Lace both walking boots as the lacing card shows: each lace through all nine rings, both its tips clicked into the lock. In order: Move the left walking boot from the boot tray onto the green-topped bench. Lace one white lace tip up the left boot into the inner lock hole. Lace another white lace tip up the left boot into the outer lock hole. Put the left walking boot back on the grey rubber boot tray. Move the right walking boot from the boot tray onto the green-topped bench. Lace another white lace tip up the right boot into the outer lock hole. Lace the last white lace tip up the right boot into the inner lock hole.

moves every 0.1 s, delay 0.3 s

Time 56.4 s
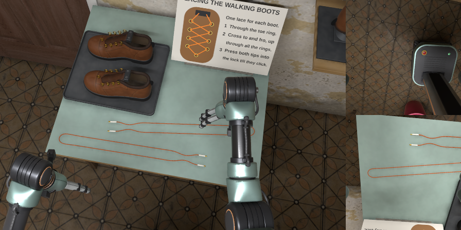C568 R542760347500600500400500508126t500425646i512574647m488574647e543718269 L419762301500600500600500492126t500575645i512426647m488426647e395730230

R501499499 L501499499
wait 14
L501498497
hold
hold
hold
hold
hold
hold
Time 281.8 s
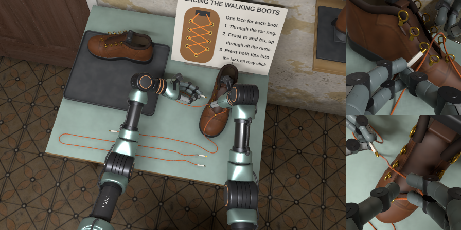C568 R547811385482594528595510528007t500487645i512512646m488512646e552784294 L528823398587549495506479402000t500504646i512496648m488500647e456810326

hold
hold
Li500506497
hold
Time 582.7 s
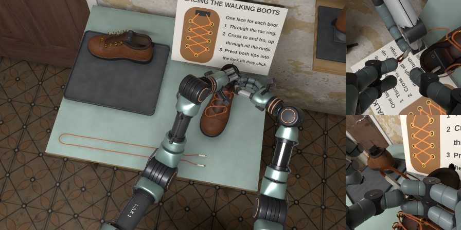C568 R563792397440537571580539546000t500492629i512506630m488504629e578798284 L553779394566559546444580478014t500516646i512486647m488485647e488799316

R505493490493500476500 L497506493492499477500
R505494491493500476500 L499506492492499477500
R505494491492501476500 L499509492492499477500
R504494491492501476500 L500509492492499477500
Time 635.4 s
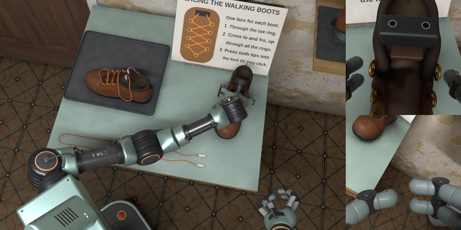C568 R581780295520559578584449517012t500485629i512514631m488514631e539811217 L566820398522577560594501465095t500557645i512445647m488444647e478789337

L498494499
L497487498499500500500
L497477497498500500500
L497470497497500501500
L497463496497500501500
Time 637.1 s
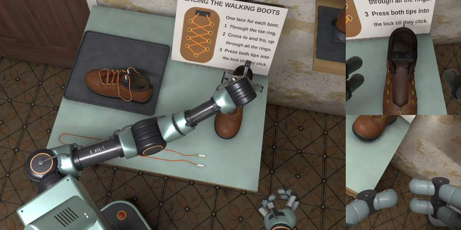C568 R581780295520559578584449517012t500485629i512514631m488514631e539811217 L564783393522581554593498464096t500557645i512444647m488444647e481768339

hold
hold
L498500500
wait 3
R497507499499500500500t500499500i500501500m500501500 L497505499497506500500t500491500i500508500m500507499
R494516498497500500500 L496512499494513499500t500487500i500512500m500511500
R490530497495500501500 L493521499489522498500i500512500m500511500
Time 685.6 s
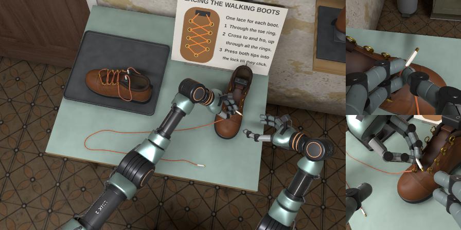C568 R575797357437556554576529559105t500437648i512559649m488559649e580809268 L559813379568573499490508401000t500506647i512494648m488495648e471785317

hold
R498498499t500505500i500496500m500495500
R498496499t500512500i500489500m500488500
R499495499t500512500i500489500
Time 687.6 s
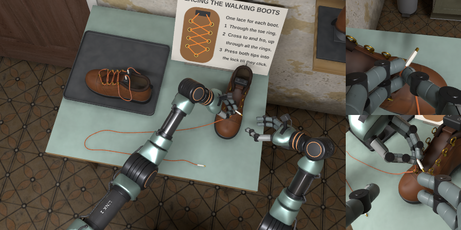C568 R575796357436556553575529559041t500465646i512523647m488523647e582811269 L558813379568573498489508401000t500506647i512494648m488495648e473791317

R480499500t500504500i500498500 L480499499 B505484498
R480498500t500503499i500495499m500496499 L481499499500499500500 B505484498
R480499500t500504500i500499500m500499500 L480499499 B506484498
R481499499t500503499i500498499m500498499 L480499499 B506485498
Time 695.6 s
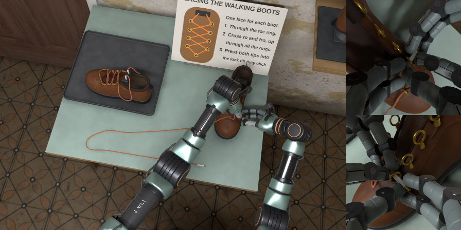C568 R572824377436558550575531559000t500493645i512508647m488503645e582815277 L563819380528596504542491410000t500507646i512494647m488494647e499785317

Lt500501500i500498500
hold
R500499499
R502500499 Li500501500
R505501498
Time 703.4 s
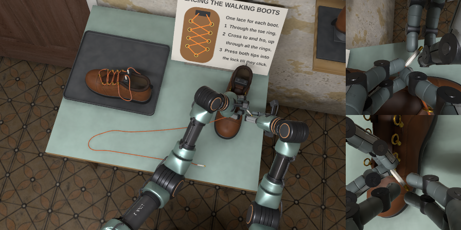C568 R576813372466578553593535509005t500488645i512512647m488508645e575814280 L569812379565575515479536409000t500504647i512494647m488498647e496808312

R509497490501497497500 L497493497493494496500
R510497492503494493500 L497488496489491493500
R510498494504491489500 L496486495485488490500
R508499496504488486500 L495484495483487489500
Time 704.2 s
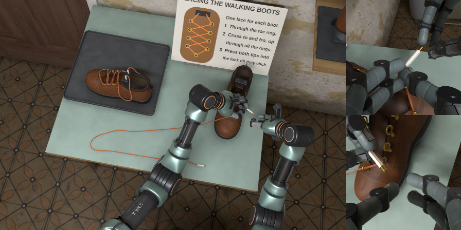C568 R582813368472581552595518524008t500487645i512512647m488512646e577815279 L567806378573568510501513401000t500504646i512494647m488498647e492809314

R504500498503492491500 L496482494484487488500
R502499498502496495500 L496475493487489486500
L497467492491491484500
R500499499 L498458490496493483500
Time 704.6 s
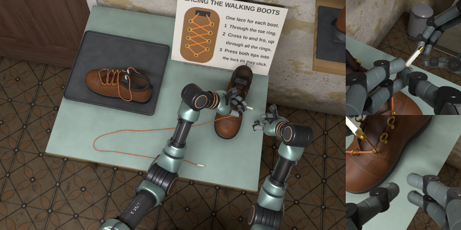C568 R585813367479583552591498541008t500487645i512512647m488512646e577815279 L565799376580559508521485403000t500504646i512494647m488498647e489812314

L500450489500494481500
L501446488502495480500
L501445488502495480500
L500443488503495480500
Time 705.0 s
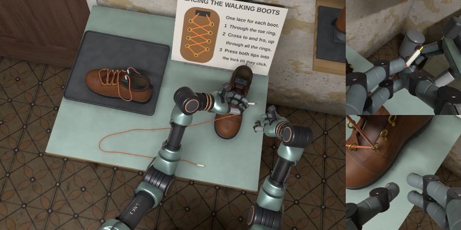C568 R585813367480583552590495543008t500487645i512512647m488512646e576815279 L565787373589544512527469409000t500504646i512494647m488498647e488815313

L500444488503495480500
L501444488502495483500t500493497i500506498m500505498
L501446489501496487500t500492497
L501446489501496490500t500491496i500507497m500506497
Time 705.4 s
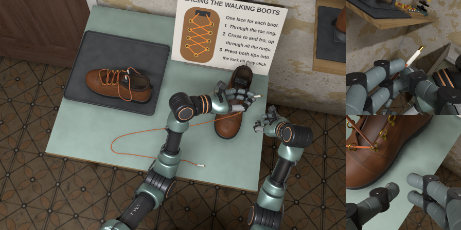C568 R585813367480583552590495543008t500487645i512512647m488512646e577815279 L565764369596518519525463410000t500504646i512494647m488498647e489815312

L500447490501497493500
L500448489500497494500t500490495i500508496m500507497
L500447489500497495500t500493497i500506498m500505498
L500448489500497495500t500494498i500505498m500504499
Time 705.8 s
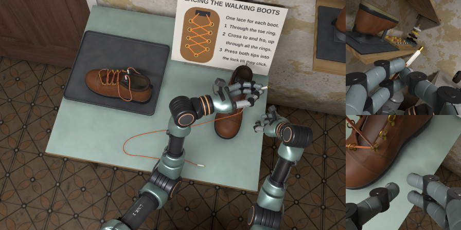C568 R586813367480583552590495543008t500487645i512512647m488512646e577815279 L565738365596497526523459412000t500503646i512494648m488498647e495807312

L499448491500497494500
L495453496499497494500
L489462503499496494500m500504498
L477477517500494493500t500494497
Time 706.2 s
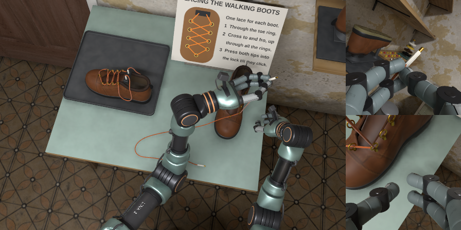C568 R586813367480583552590495543008t500487645i512512647m488512646e577815279 L565720361595491529523457413000t500503646i512494648m488498647e498797315

L465491531500492492500i500506498m500505498
L458502541500491492500m500504498
L454506544500491492500t500495497
L452511543500491493500
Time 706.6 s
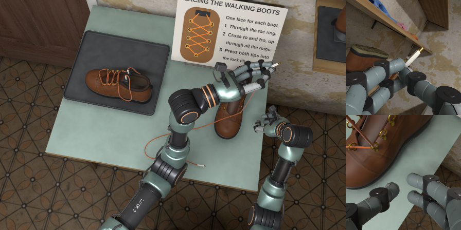C568 R586813367480583552590495543008t500487645i512512647m488512646e577815279 L561704363592483535524454415000t500503646i512493648m488498647e496788319

L452516538500493494500
L451524530500495497500i500505498
L450531523
L449536519501499501500
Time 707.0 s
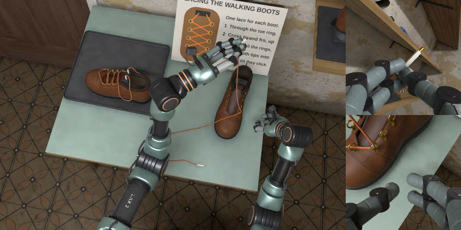C568 R585813367480583552590495543008t500487645i512512647m488512646e577815279 L544706383585474547530450418000t500503646i512494648m488499647e482794326

L451538516501501502500
L457544513501502503500
L464549511500502504500
R500499499 L475555508500503506500t500494497
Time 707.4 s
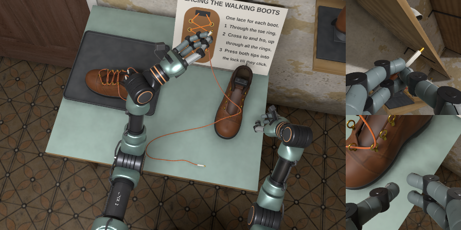C568 R585813367480583552590495543008t500487645i512512647m488512646e577815279 L523718395582472550532450420000t500504646i512494647m488499647e462803329

L483560505501504508500t500494498
L489564504501505509500
L492563503501505509500
R499499501499500500500 L500561502500506510500
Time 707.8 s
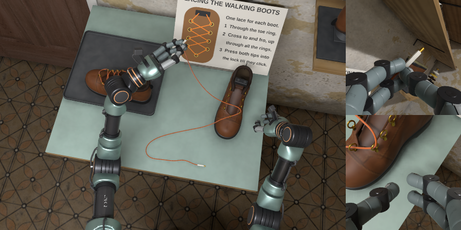C568 R585813367480583552590495543008t500487645i512512647m488512646e577815279 L508742401586478547533453418000t500504646i512494647m488499647e438816324

R496498504498501501500 L509559501499508512500
R490497511496503502500 L520555500497510514500
R485497517494504503500 L528551499496511516500t500494497
R477496521492505504500 L533550499496511517500t500493497i500506498m500505498
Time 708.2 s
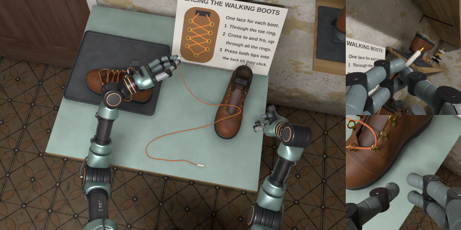C568 R585813367480583552590495543008t500487645i512512647m488512646e576815279 L505765403590488541533458415000t500503647i512494648m488498647e432821319

R474495522491506503500 L533547499496511516500t500492496i500507497
R469495520490507502500 L532544498498512516500m500506497
R467495517490507501500 L531540497500512516500t500491496i500508497
R467497512490506500500 L529534496503512515500t500490495i500508496m500507496
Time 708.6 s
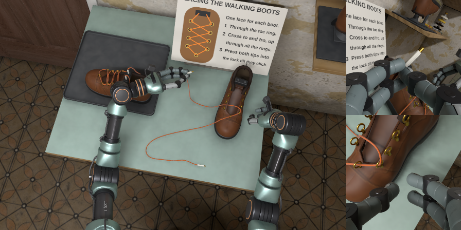C568 R578812376478587544593504537008t500487645i512512647m488512646e572803286 L517791402596512525528462412000t500503646i512494648m488498647e445822320

R472497507492505499500 L527528495504513514500m500507497
R480498502494504499500 L527526495506513514500
R488498500497503499500 L527525495506513513500
R496499499 L525524495505512512500
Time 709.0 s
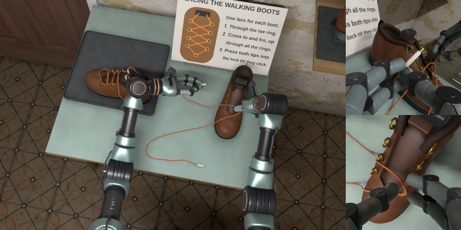C568 R566811382480592534595510529008t500487645i512512647m488512646e567790290 L528807401595529511521467408000t500503646i512494648m488499647e454819322

L521521497504509510500
L515517499503506506500
L510513500502503503500
L505507500
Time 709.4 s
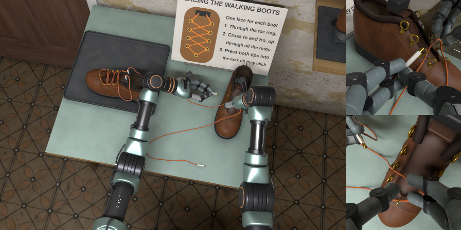C568 R561811384483594529597510524008t500487645i512512647m488512646e564782291 L540820398588547495506479402000t500503646i512494647m488499647e467808326

hold
hold
hold
hold
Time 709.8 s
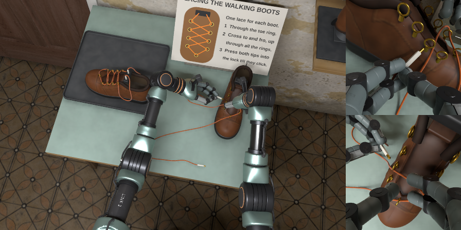C568 R561811384483594529597510524008t500487645i512512647m488512646e564783291 L544825398586550493502481402000t500503646i512494647m488499647e469805327

hold
hold
R501499497
hold
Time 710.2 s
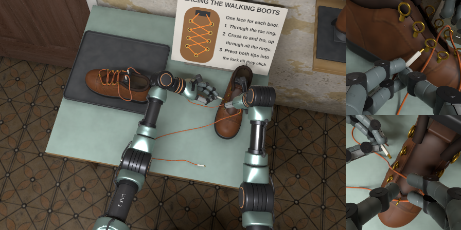C568 R561811384482594529596510524008t500487645i512512647m488512646e564783291 L544825398586550493503481402000t500503646i512494647m488499647e469805327

hold
hold
L501499498
L502500498
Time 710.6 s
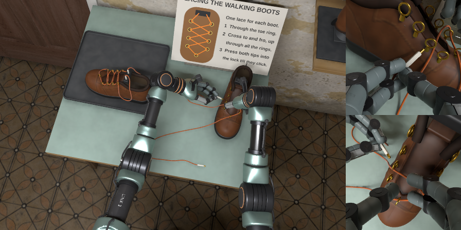C568 R561811384483594529597510524008t500487645i512512647m488512646e564783291 L544825398586550493503481402000t500502646i512494647m488499647e469805327

hold
hold
hold
hold
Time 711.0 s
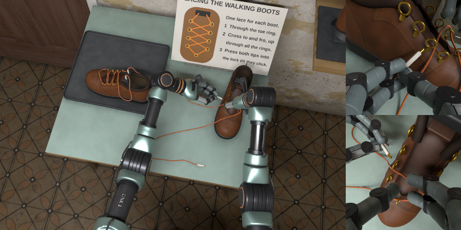C568 R561811384483594529597510524008t500487645i512512647m488512646e564783291 L544825398586550493503481402000t500502646i512494647m488499647e470805327

hold
L500498498
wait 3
R498502499501501499500 L501499497500500501500
R497504500502503498500 L502498497499501502500
R495505500503504497500 L502497496498502502500
R496504500503504497500 L503496495498503502500
R497503499502502498500 L505497493
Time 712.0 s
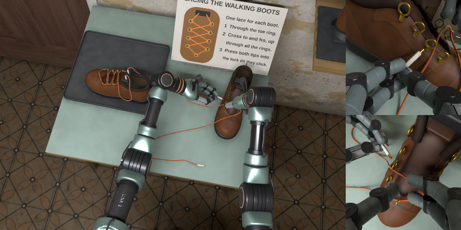C568 R560812384484594530597509523008t500487645i512512647m488512646e563785291 L544825398586551493503481402000t500502646i512494647m488499647e470805327

R499500498501501499500 L506495493
R501500498 L507495492500500501500
R500500499 L508494492
R499503500 L508494492
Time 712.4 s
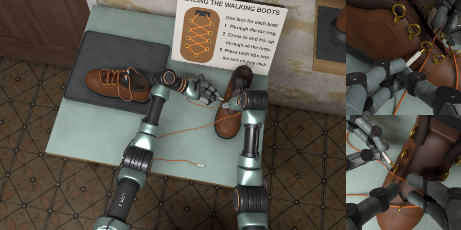C568 R559814385488593534598505519008t500487645i512512647m488512646e560789291 L546824396584553489500479402000t500502646i512494647m488499647e472803327

R498505501 L507495492
R498507502 L506495493
R498506502 L505496495
R499504500 L503497497
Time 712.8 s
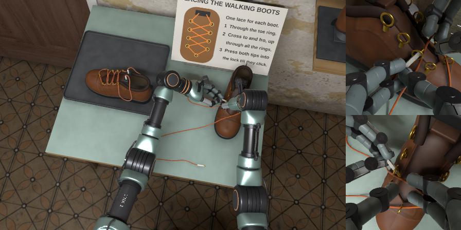C568 R559815385489593534598505519008t500487645i512512647m488512646e560789291 L549822394584553489501479402000t500502646i512494647m488499647e473805326

R499501499
hold
hold
Rt500500501
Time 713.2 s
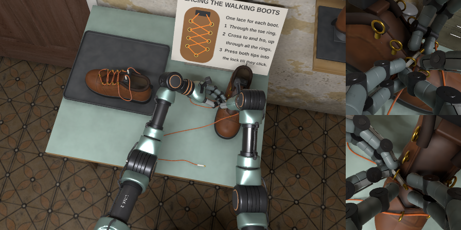C568 R558817386489593534598505519008t500487645i512512647m488512646e560788291 L550821393584554489501479402000t500502646i512494647m488499647e474805325

Lt500493497i500506498m500505498
Lt500495498i500504499m500503498
R501500498502500501500
R501500498504500502500t500499500 Lm500504498
R501501498505500502500
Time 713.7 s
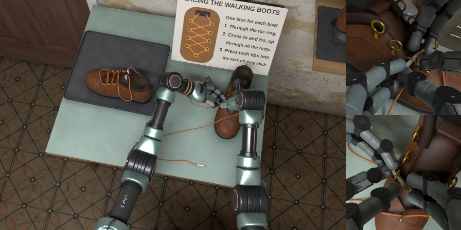C568 R558817386489593534598505519007t500488646i512512647m488512646e560788291 L550821393584553489501479402000t500502646i512494647m488498647e474805325

R500500498504500502500t500498500
hold
R500499498501500500500
Rt500498501
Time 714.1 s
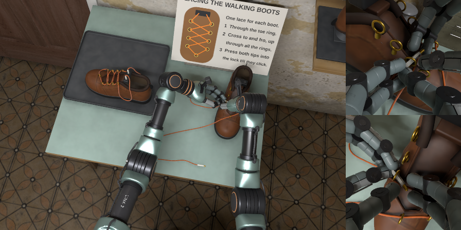C568 R558818386487591539598506519007t500488645i512512647m488512646e560793290 L550821393584553489501479402000t500502646i512494647m488498647e474805325

Rt500498501
hold
R500500499500501501500
Rt500497501
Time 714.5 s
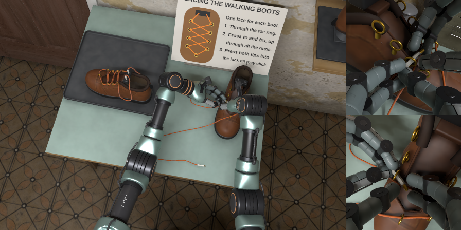C568 R558818386486591540598506519007t500488645i512512647m488512646e559795289 L550821393584553489501479402000t500502646i512494647m488498647e474805325

R500500499501501501500
Li500505498
R499501498 Lt500494497m500505498
Lt500495498
Lt500494497
